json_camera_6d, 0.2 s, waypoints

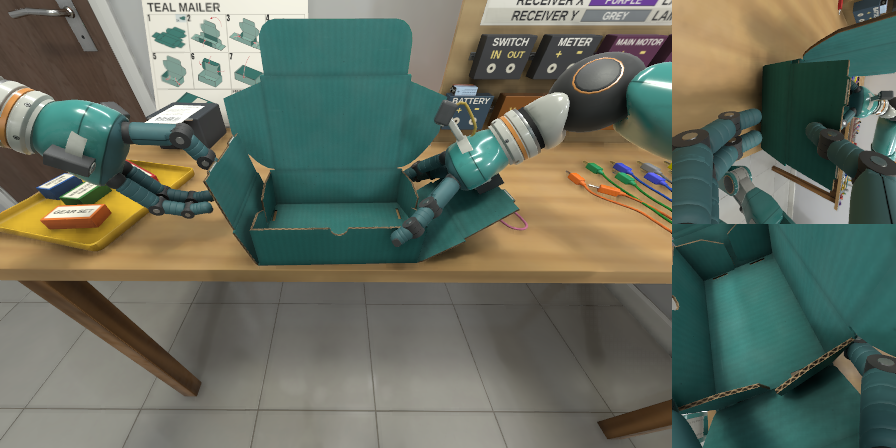R 92 -33 382, -72 42 54, 28 -54 79, 126, tips 0 -102 125, 12 52 151, -12 101 129. L -165 -50 321, 78 29 55, 60 -60 -53, 41, tips 0 30 145, 12 -29 147, -12 -29 147. Base. Head 0 42. Camera 266, 0 -74 -67
{"right": {"position": [0.092, -0.033, 0.382], "rotation": [-0.630, -0.727, -0.272, 0.281, -0.540, 0.793], "gripper": 0.126, "thumb": [0.000, -0.102, 0.125], "index": [0.012, 0.052, 0.151], "middle": [-0.012, 0.101, 0.129]}, "left": {"position": [-0.165, -0.050, 0.321], "rotation": [-0.182, -0.743, 0.644, 0.599, -0.603, -0.527], "gripper": 0.041, "thumb": [0.000, 0.030, 0.145], "index": [0.012, -0.029, 0.147], "middle": [-0.012, -0.029, 0.147]}, "base": [0.000, 0.000, 0.000], "head": [0.000, 0.734]}

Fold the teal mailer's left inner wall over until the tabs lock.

{"right": {"position": [0.092, -0.025, 0.387], "rotation": [-0.640, -0.712, -0.288, 0.281, -0.567, 0.775], "gripper": 0.126, "thumb": [0.000, -0.101, 0.126], "index": [0.012, 0.043, 0.152], "middle": [-0.012, 0.102, 0.129]}, "left": {"position": [-0.126, -0.049, 0.324], "rotation": [-0.170, -0.742, 0.649, 0.601, -0.600, -0.528], "gripper": 0.042, "thumb": [0.000, 0.030, 0.145], "index": [0.012, -0.029, 0.146], "middle": [-0.012, -0.029, 0.147]}, "base": [0.000, -0.001, 0.000], "head": [0.000, 0.733]}
